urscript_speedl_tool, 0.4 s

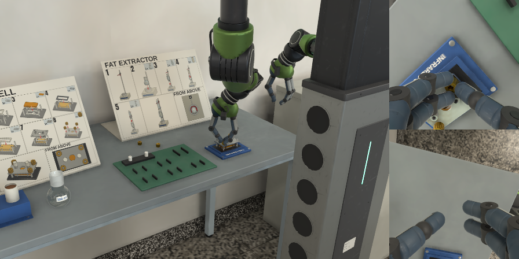R 328 539 1529, 0 100 0, 80 0 -59, 20, tips 0 -19 146, 12 18 146, -12 18 146. L 115 628 1351, 1 100 -1, -98 1 22, 0, tips 0 9 144, 12 -10 147, -12 -6 145. Base. Camera 681, 1 40 92, 100 -2 0

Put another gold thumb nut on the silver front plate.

speedl(in_tool([0.000, 0.000, 0.000, 0.00, 0.00, 0.00]), a=5) # right
rq_move(214) # right
set_thumb([0.000, 0.000, 0.000]) # right
set_index([0.000, 0.000, 0.000]) # right
set_middle([0.000, 0.000, 0.000]) # right
speedl(in_tool([-0.005, -0.003, -0.001, 0.00, 0.01, 1.94]), a=5) # left
rq_move(255) # left
set_thumb([0.000, 0.000, 0.000]) # left
set_index([0.000, 0.000, 0.000]) # left
set_middle([0.000, 0.000, 0.000]) # left
set_base([0.000, 0.000, 0.000])
